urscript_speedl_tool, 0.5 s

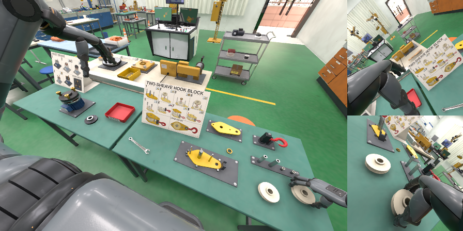R 595 635 98, 0 100 0, -38 0 93, 71, tips 16 3 124, 27 89 125, 6 92 125, -13 40 63. L -273 190 425, 0 100 0, -40 0 -92, 96, tips 17 13 122, 29 -106 123, 6 -107 125, -18 -107 121. Base. Camera 1436, 0 73 68, 100 0 0

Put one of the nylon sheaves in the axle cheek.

speedl(in_tool([0.007, 0.012, -0.066, 0.00, 0.00, 0.00]), a=5) # right
rq_move(106) # right
set_thumb([0.000, 0.000, 0.000]) # right
set_index([0.000, 0.000, 0.000]) # right
set_middle([0.000, 0.000, 0.000]) # right
set_ring([0.000, 0.000, -0.005]) # right
speedl(in_tool([0.000, 0.000, 0.000, 0.00, 0.00, 0.00]), a=5) # left
rq_move(0) # left
set_thumb([0.000, 0.000, 0.000]) # left
set_index([0.000, 0.000, 0.000]) # left
set_middle([0.000, 0.000, 0.000]) # left
set_ring([0.000, 0.000, 0.000]) # left
set_base([0.000, 0.000, 0.000])
